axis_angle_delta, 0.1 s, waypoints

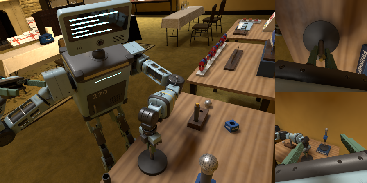R 348 -354 1329, 73 68 -7, 67 -68 30, 110. L 509 12 888, 0 -1 -100, 100 2 0, 21. Base. Camera 1002 -315 1600, -73 43 -53, 56 82 -11

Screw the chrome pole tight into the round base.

right position: 0.0 0.0 0.0; rotation: -0.62 0.57 -0.54 0.1
left position: 0.0 -0.1 0.0; rotation: -0.37 0.92 -0.13 0.1; gripper: 1.0
base: 0.1 0.0 0.0
